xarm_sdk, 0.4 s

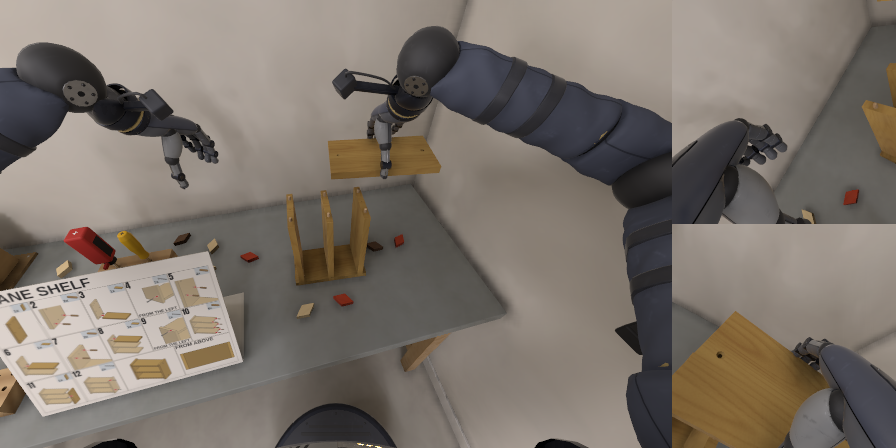R 584 -90 393, 0 0 -100, 100 8 0, 96, tips 15 -12 121, 21 118 115, 4 118 117, -12 118 114, -28 112 97. L 556 288 382, 0 0 -100, -96 27 0, 76, tips 15 -1 124, 21 -93 125, 4 -92 125, -13 -93 122, -28 -94 107. Base. Head 0 47. Camera 130 0 671, 68 0 -73, 0 -100 0
right.set_servo_cartesian([583.9, -90.4, 393.4, 180.0, 0.1, 94.5])
right.set_gripper_position(850)
right.move_thumb(15.2, -11.9, 121.1)
right.move_index(21.1, 118.4, 115.2)
right.move_middle(4.0, 118.4, 117.1)
right.move_ring(-12.3, 118.3, 113.7)
right.move_little(-28.2, 112.3, 96.6)
left.set_servo_cartesian([556.2, 288.0, 381.9, -179.9, 0.1, -105.6])
left.set_gripper_position(674)
left.move_thumb(14.8, -1.2, 124.5)
left.move_index(21.2, -92.6, 125.5)
left.move_middle(3.7, -92.1, 125.2)
left.move_ring(-12.7, -93.1, 121.7)
left.move_little(-27.6, -94.1, 107.4)
base.move(0.0, 0.0, 0.0)
head.move(0.0, 47.0)

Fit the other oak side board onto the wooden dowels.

right.set_servo_cartesian([584.1, -90.0, 393.8, 179.9, 0.1, 94.5])
right.move_thumb(13.2, 5.1, 124.1)
right.move_index(20.2, 110.8, 118.1)
right.move_middle(4.1, 112.3, 118.6)
right.move_ring(-12.0, 115.8, 114.7)
right.move_little(-28.2, 112.3, 96.7)
left.set_servo_cartesian([555.9, 287.8, 382.1, -179.9, 0.1, -105.6])
left.set_gripper_position(850)
left.move_thumb(14.8, 12.5, 123.3)
left.move_index(23.4, -105.8, 124.5)
left.move_middle(6.7, -106.4, 125.4)
left.move_ring(-10.5, -41.1, 71.4)
left.move_little(-21.1, -37.7, 71.2)
